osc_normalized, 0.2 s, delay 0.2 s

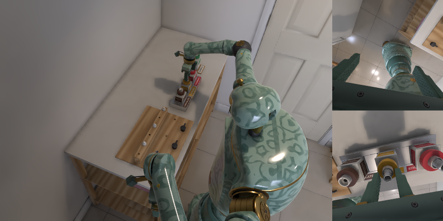R 321 -650 150, 1 1 -100, -25 -97 -1, 31. L 350 218 408, 0 0 -100, 0 -100 0, 110. Base. Camera 300 562 1292, 7 -63 -77, -99 -15 3

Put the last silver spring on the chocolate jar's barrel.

[0.003, 0.007, 0.132, 0.000, 0.000, 0.000, 0.44, 0.000, 0.000, 0.000, 0.000, 0.000, 0.000, -1.00, 0.000, 0.000, 0.000]
